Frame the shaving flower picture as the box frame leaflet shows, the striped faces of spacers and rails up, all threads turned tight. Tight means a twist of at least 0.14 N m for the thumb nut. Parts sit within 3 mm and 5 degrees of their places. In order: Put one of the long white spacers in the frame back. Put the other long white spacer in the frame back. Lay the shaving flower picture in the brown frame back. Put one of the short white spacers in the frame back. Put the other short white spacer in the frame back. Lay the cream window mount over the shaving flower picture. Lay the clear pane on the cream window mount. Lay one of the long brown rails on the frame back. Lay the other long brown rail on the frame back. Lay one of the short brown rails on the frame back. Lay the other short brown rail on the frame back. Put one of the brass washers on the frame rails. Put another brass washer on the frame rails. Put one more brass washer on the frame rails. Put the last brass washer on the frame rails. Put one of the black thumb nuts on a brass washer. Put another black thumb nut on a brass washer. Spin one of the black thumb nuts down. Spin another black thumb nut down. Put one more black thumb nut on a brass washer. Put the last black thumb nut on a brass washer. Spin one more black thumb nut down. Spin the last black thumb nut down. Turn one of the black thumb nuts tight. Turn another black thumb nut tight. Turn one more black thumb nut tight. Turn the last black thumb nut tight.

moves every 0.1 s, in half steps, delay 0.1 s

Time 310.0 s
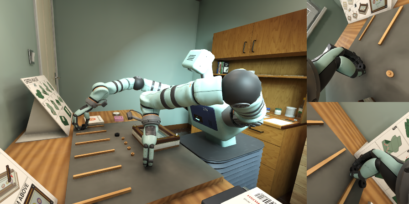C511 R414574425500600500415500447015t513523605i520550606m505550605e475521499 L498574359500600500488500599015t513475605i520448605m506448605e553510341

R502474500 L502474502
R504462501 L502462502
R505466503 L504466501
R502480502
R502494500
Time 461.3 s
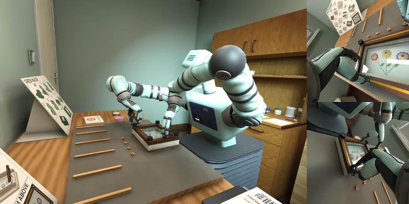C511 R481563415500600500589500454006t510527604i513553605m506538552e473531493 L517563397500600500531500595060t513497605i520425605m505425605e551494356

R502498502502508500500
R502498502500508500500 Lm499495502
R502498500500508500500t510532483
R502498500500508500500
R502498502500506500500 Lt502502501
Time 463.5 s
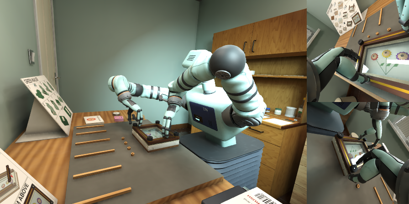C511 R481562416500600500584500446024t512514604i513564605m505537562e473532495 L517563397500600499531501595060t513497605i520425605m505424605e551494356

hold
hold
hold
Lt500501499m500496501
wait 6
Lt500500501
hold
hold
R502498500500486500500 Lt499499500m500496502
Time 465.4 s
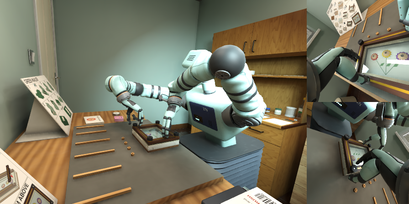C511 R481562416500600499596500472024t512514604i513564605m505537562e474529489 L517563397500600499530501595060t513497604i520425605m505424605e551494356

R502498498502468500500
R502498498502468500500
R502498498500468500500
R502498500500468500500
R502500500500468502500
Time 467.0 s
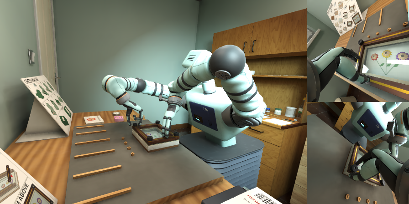C511 R481562416500600500599500516016t513519605i513559606m505537562e478523478 L517563397500600499530501595060t513497605i520425605m505424606e551494356

Rt500505500i500494500
Rt500505500i500499500
Rt500505500
Rt500506499 Lt498500499
Rt500507498i501490498
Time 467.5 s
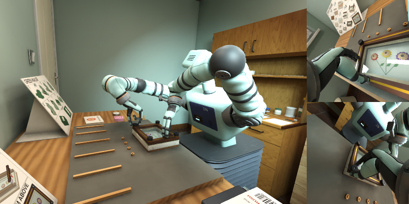C511 R481562416500600500599500516009t513525605i513557606m505537562e478523478 L517563397500600499530501595060t513497605i520425605m505424605e551494356

Rt501515494i502480494m500500498 Lm499497501
Rt502524490i504472489m500500497
Rt503525489i505472488
Rt504528487i506470485m500500497
Rt504531485i506467483
Rt504532483i506466481m500500497
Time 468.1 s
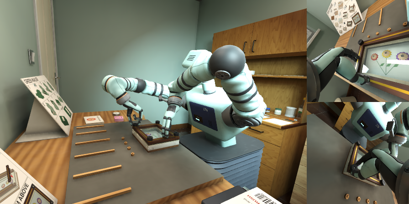C511 R481562415500600500599500516005t512527604i513554605m505537558e478523478 L517564397500600499530501595061t513497604i520425605m505424605e551494356

Ri507466481 Lt498499501
R502498500m500500497 Lm500497502
hold
Lt498498500
Rm500501498
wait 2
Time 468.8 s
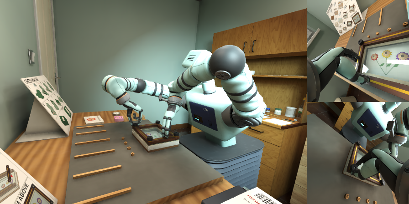C511 R481562415500600500599500516006t512528604i513554605m505538553e478523478 L517563397500600499530501595060t513497604i520425605m505424605e551494356

hold
hold
Lt499498500
hold
hold
hold
Lm500496502
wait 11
R500498500500504500500
R500498500500508500500
R502498500500508500500 Lm500497501
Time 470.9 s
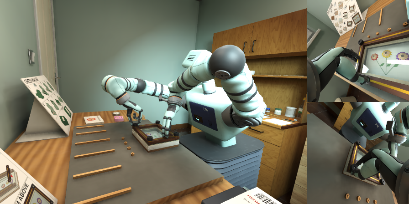C511 R481562415500600500599500513006t512528604i513554605m505538553e478523478 L517563397500600499530501595060t513497604i520425605m505424605e551494356

R502498500500508500500 Lt498498501
R502498500500508500500
R502496500500506500500
R502498500500506500500 Lt498498500
R502498500500508502500
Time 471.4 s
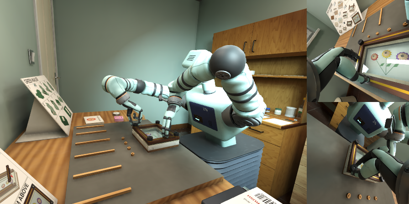C511 R481562415500600500600500507006t511528604i513553605m505538553e477524479 L517563397500600500530500595060t513497605i520425605m505424605e551494356

R500496500500508502500
R500498500500508500500
R502498500500508500500
R502496500500508500500t508532483
R502496498500506500500
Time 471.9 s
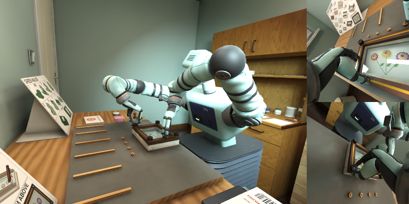C511 R481562415500600500600500499005t510528604i513553605m505538553e476525481 L517563397500600500530500595060t513497605i520425605m505424605e551494356

R502498498500506500500
R502498500500508500500
R500498500500508500500
R500498500500508500500 Lt499498500
R502496500500508500500
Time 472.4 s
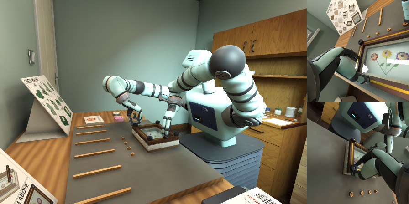C511 R481562415500600500600500493005t510528604i513553605m505538553e476526483 L517563397500600500530500595060t513497605i520425605m505424605e551494356

R502496500500508500500
R500498498500508500500 Lm500498502
R500498498500508500500t510532483i506468482
R502496500500508502500
R502498500500508502500
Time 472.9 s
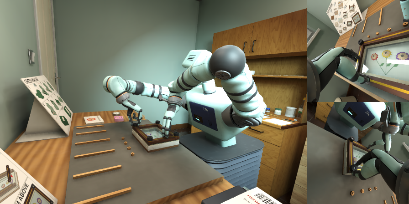C511 R481562415500600500599500485005t509528604i514553605m505538553e475527485 L517563397500600499530501595060t513497605i520425605m505424605e551494356

R500498500500508500500
Rt512532483
hold
R500496498500504500500
hold
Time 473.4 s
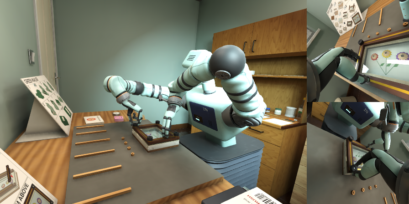C511 R481562415500600500598500481005t509528604i514553605m505538553e475528486 L517563397500600499530501595060t513497605i520425605m505424605e551494356

R502498500 Lt498498499
R503498504502502500500t504525486i506472484
R503498504502504500500t503520489i505477486 Lt500497500
R504498501t499491505i499507503m500499509 Lm499495502
R504498501500502500500t501493506i499503503 Lt501498501
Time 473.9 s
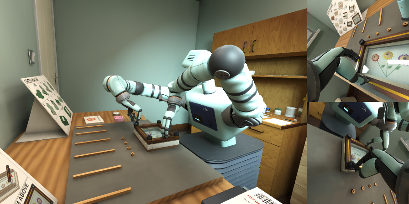C511 R481562415500600500597500478000t510541599i514543603m505538553e475528486 L517564397500600499531501595060t511497604i520425605m506426605e551494356

Rt503495505i499503503
R502498500t503502502i500501502m500500503 L502498500500500500500
Rt502504500i500498501 Lt502498500m499495501
Rt503516494i502488495m500500499 Lt501500500
Rt504528486i505474486m500500497 Lt501501500
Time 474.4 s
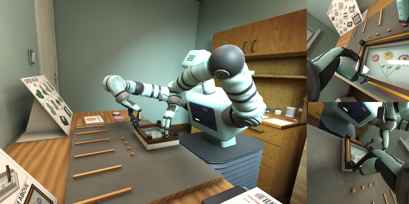C511 R480562415500600500597500477000t512535605i514544605m505536562e475528487 L517563397500600498531502595059t512495605i520425605m505423606e551493357

Rt506536478i508467478 Lt500502500
Rt507534479 L502500500m500499500
Rt509524486i505477485
Rt506495501i498510503m500499501 Lm500500499
Rt504477505i496531508m500499503 Lm500501500
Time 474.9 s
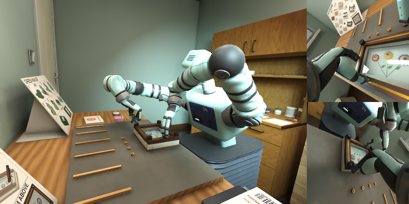C511 R480562415500600500597500477000t508548599i517526597m505538559e475528487 L517563397500600499531502595061t512497605i520425605m505422606e551493357

Rt503472506i496533508 Lm500501500
Rt503473505 Lm500502500
Rt503476504i497528506m500500501
Rt503488501i498521502 Lm501503500
Rt502494500i499507500
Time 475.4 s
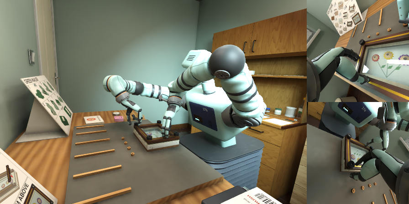C511 R480562415500600500597500477018t511518605i513562606m505537562e475528487 L517563397500600499531501595061t513497605i520424605m505423605e551493356

Ri500500499
Ri500497500
hold
Ri500499500 Lm500502500
hold
Lm500502500
Lm500501500
Lt501500500m500501499
hold
Lm500500499
Lm500499501
hold
Lm500499501
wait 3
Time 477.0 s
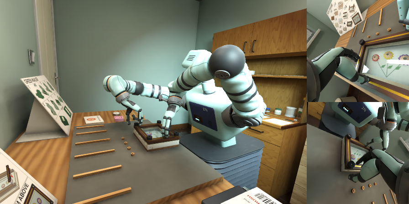C511 R480562415500600500597500477023t512515604i513564605m505537562e475528487 L517563397500600499531501595060t513497605i520425605m505424605e551493356

Lm500499500
hold
hold
Lm499498500
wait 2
R504496501 Lt500501500
hold
R502498502
hold
Lm501500500
R502496502500490500500
R502496502500478500500
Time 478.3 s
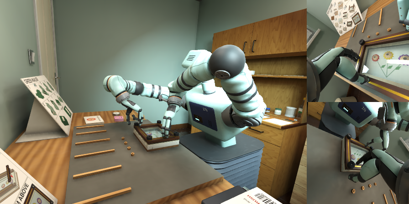C511 R480562415500600500598500478023t512515604i513564605m505537562e475528487 L517563397500600499531501595061t513497605i520425605m505424605e551494356

R502498500500472500500
R502498500500470500500 Lm500501500
R502498502500470502500
R502498502500470502500
R504498501500470500500
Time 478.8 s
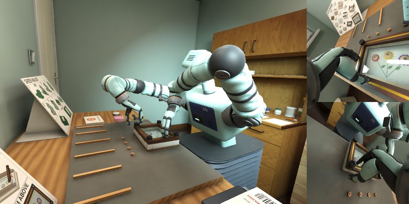C511 R480562415500600500600500509023t512515604i513564605m505537562e477523479 L517563397500600499531501595061t513497605i520425605m506424605e551494356

R502496502500470500500 Lt499500500
R502498502500470500500
R502498502500470502500
R504496499500470502500
R504496501500472500500
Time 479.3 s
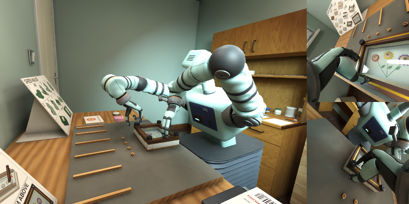C511 R480562415500600500594500534024t512515604i512564605m505537562e480519474 L517563397500600499531501595061t513497604i520425605m506424605e551494356

R502498502500480500500 Lm500501500
Lt500499500
hold
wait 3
R503498504i501498500
R503500504
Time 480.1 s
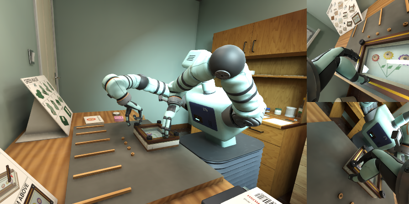C511 R480562415500600500589500545024t512515604i512565605m505537562e482517470 L517563397500600499531501595060t513497604i520425605m506424605e551494356

hold
hold
Rt500501500i500499500
Rt500505500i500500501
Ri500501500
Rt500505500i500499500
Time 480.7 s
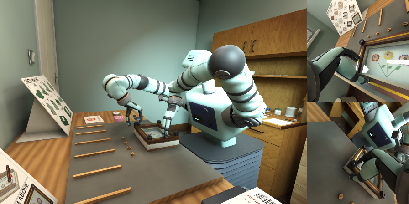C511 R480562415500600500589500545021t513518605i513566606m505537562e482517471 L517563397500600499531501595060t513497604i520425605m506424605e551494356

Rt500504500i500499500 Lm499500501
Rt500504500i500499500
Rt500504500
Rt500504500
Rt500504500
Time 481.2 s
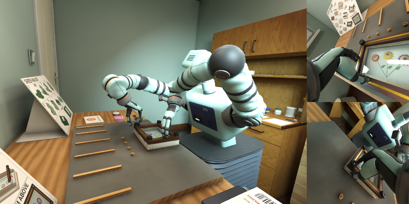C511 R480562415500600500589500545015t513523605i512565606m505537562e482517471 L517563397500600499531501595060t513497604i520425605m505425606e551493357

hold
Rt500504500
Rt500504500 Lm500500499
Rt500504500
Rt500504500
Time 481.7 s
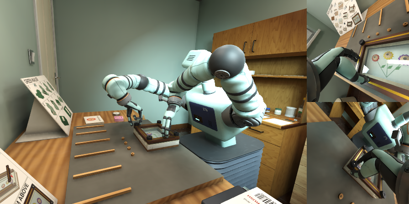C511 R480562415500600500589500545011t513528605i512565606m505537562e482517471 L517563397500600499531501595060t513497604i520425605m505425605e551493357

Rt500504500
Rt500504500
Rt500504500
Rt499504500 Lt499500500
Rt500502500i501497500
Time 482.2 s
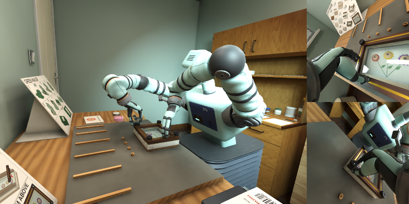C511 R480562415500600500589500545005t513534605i512565606m505537562e482517471 L517563397500600499531501595060t513497604i520425605m505425605e551494356

Rt501509496i501488498m500500499
Rt503520489i503476493m500500497
Rt505529481i505466486
Rm500500497
R501498504t504518489i505475489m500500497
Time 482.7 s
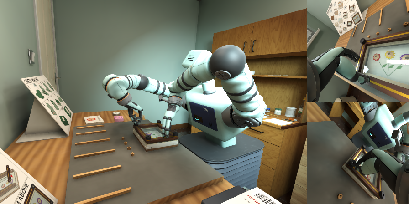C511 R481562415500600500589500545000t514549598i513554603m505537559e482517470 L517563396500600499530501595060t513497604i520425605m505425605e551494356

Ri505475489
R501498504t499486507i500503502m500499504
Rt499487507i500501502
R502498502i500500502
Ri500497501
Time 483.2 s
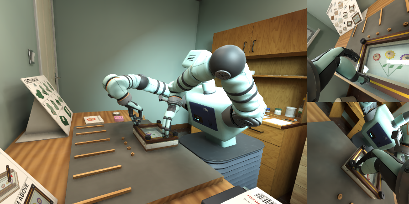C511 R481562415500600500590500545000t513539604i513555605m505536562e482517470 L517563397500600499531501595060t513497604i520425605m505425605e551494356

Rt500497501i500495500
Ri501493500
Ri501492500
Ri501492500
Ri501490499
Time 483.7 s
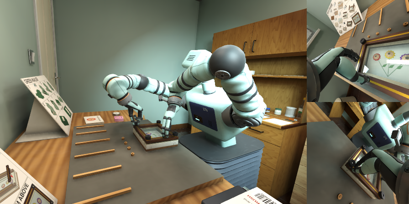C511 R481562415500600500589500545000t513536605i513551607m505536562e482517470 L517563397500600499531501595060t513497604i520425605m505425605e551494356

Rt501513495i503483494m500500499
Rt503523489i505476488m500500498
hold
Rt502507496i502491495m500500499
Rt501486501i499510500m500500501
Rt502478501i499519500m500500502
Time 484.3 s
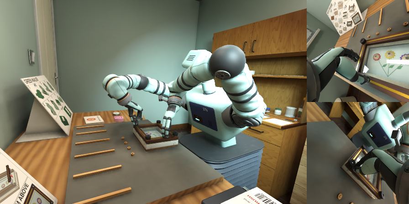C511 R481562415500600500589500545000t511538604i514545605m505536560e482517470 L517563397500600499531501595060t513497604i520424605m505425605e551494356

Rt501478501i499519501 Lt500499500
Rt500485500i499520501
L502496502
Ri500502500
Ri500498500
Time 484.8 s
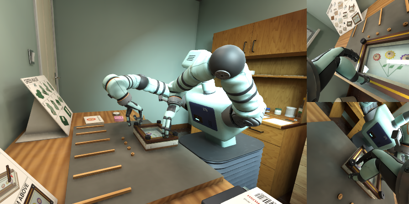C511 R481562415500600500589500545023t513515605i513567606m505536562e482517471 L517563397500600499531501595060t512497604i520425605m505425605e551494356

hold
hold
hold
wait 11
R502498502500514500500
R502498502500526500500
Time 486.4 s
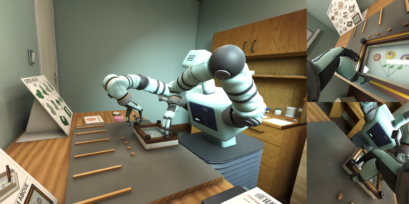C511 R481562415500600500589500545024t513514605i513565606m505536562e482517470 L517563397500600499531501595060t512497604i520425605m505425605e551493356

R503496504500530500500 L500498502
R503496504500530500500
R503498504500530500500
R502498502500530500500 Lt500501500
R502498502500530500500
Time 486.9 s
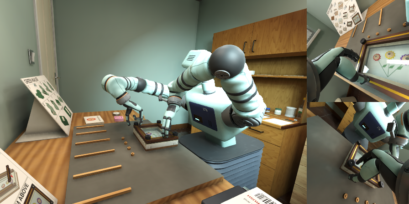C511 R481562415500600500598500519024t513514605i513565606m505536562e479522477 L517563397500600499531501595060t512497604i520425605m505425605e551493356

R504496501500530500500
R504498501500530500500
R502498502498530500500
R502496502498530498500
R502496502500528498500
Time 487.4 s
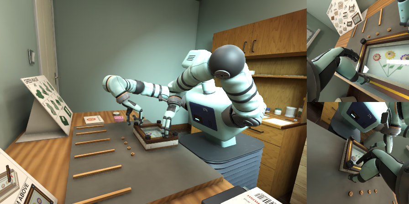C511 R481562415499600500599501490024t513514605i513565606m505536562e476526484 L517563397500600499531501595060t512497604i520425605m505425605e551493356

R502498502500518500500
Lt501500500
hold
R502496502
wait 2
Rt500505500i500495500
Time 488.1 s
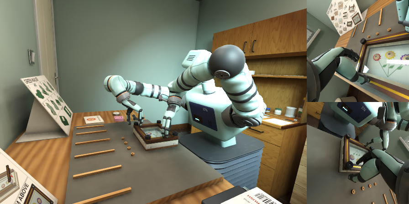C511 R481562415500600500597500476024t513514605i513565606m505536562e475528487 L517563397500600499531501595060t513497604i520425605m505425605e551493356

hold
Rt500505500i500494500
Rt500504500i500494500
Rt500504500i500494500
Rt500504500i500494500
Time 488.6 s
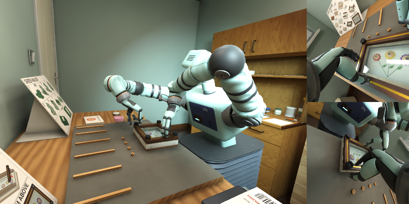C511 R481562415500600500597500476015t513520605i513558606m505536562e475528487 L517563397500600499531501595060t513497604i520425605m505425605e551493356

Rt500504500i500494500
Rt500505500i501494500
Ri501494500
Rt500505500i501494500
Rt500505500i501494500
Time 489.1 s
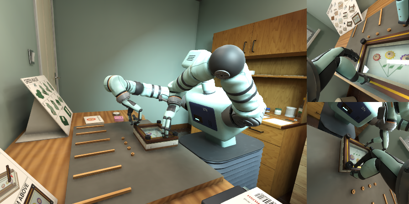C511 R481562415500600500597500476003t513526605i514548606m505536562e475528487 L517563397500600499531501595060t513497604i520425605m505425605e551493356

Rt500505500i501494499
Rt499505500i500495499
Rt500505500
Rt500505500
Rt500503499i500498499
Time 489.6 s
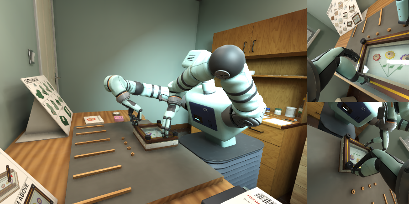C511 R481562415500600500597500476000t513532605i514543605m505536562e475528487 L517563397500600499531501595060t513497604i520425605m505425605e551493356

Rt501511496i502489496m500500499
Rt502522490i504478489m500500498
Rt504532482i507468480m500500497
Rt505533480i507467477m500500497
Rt506528485i505473483m500500497
Rt506505499i500499500m500500497
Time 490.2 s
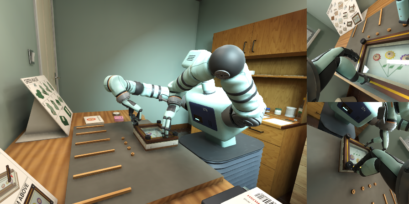C511 R481562415500600500597500476000t508547598i518524596m505537559e475528487 L517563397500600499531501595060t513497604i520425605m505425605e551493356

Rt506508498i500501501m500500498
Rt506505499i499503502m500500498
Rt506500501i499505503
Rt505500500i499504502m500499498
Rt505502500i500501501m500499499 Lt499499500
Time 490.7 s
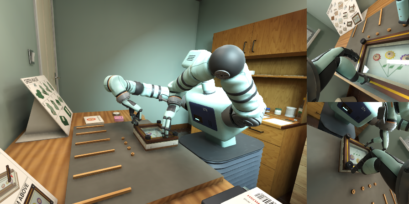C511 R481562415500600500597500476000t508547599i517527599m505539558e475528487 L517563397500600499531501595060t513497604i520425605m505425605e551493356

Rt505499501i499503502m500498499
Rt506497502i499506503
Rt506491504i498513505m500499501
Ri498512505m500499502
Rm500499503
Rt506494503m500500503 Lt501500500
hold
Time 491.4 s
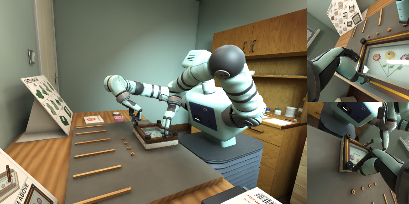C511 R481562415500600500597500476000t507541602i516533602m505536560e475528487 L517563397500600499531501595060t512497604i520425605m505425605e551493356

Rt506495502
Rt506496502m500500501
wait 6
R502498500500504500500
R502496500500508500500
R502496502500508500500
R502498502500508500500 Lt499500500
